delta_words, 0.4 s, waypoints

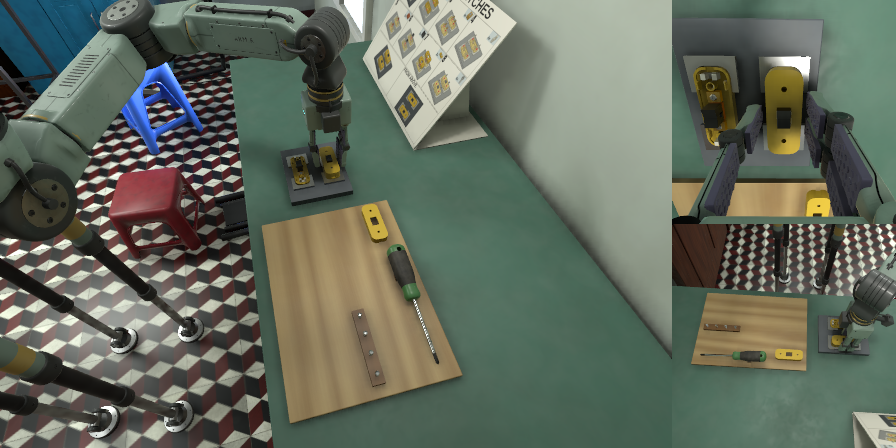R -25 504 545, 0 100 1, 97 0 24, 40. Camera 552, -2 81 59, 100 2 0

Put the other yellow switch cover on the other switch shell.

R right 7 up 19 near 12
